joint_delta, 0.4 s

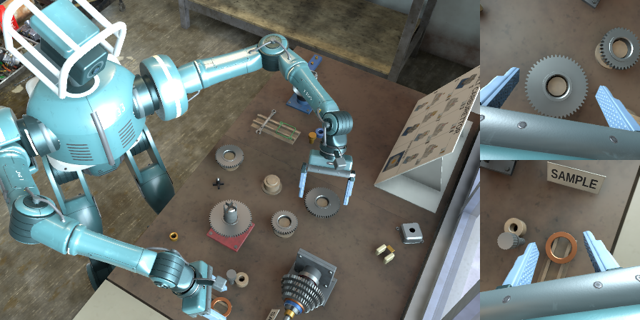R joints 106 -1 -119 54 -50 48 -18, 618 86 53, 25 44 -86, 87 -50 0, 65. L joints -46 102 43 85 -62 64 -43, 494 468 65, 38 -33 -86, -65 -76 0, 110. Torso joints 259. Base. Camera 1018 -89 1172, -53 30 -79, 49 87 0

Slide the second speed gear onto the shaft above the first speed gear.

L479499486502506468486500
